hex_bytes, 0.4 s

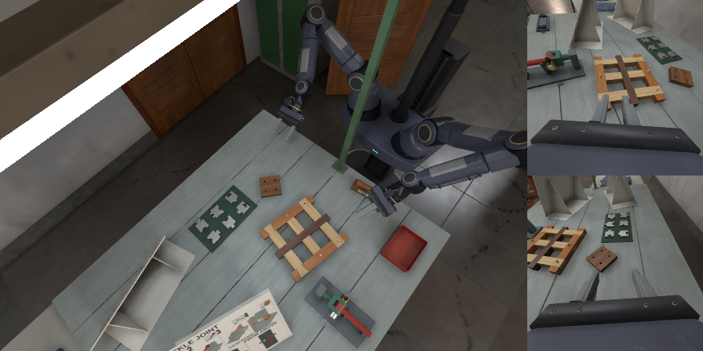R -9 1070 757, -50 58 -65, -79 0 61, 60. L 286 1070 364, -76 57 -31, -38 0 93, 24. Base. Camera 1251, -7 89 45, 100 8 0

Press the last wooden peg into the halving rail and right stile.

done
